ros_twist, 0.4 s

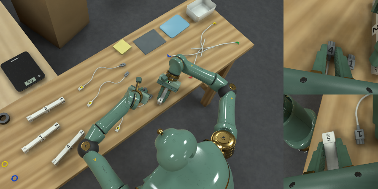R 536 -197 22, -28 59 -76, 90 43 0, 22. L 625 -146 22, 33 -63 -70, -89 -46 -2, 16. Camera 53 352 1414, 36 -30 -88, -56 -82 6

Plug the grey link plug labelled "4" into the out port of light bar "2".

right_twist: {linear: {x: -0.001, y: -0.001, z: 0.001}, angular: {x: 0.00, y: 0.00, z: 0.00}}
right_gripper: {position: 0.000}
left_twist: {linear: {x: 0.000, y: -0.001, z: 0.009}, angular: {x: 0.00, y: 0.00, z: 0.00}}
left_gripper: {position: 0.000}
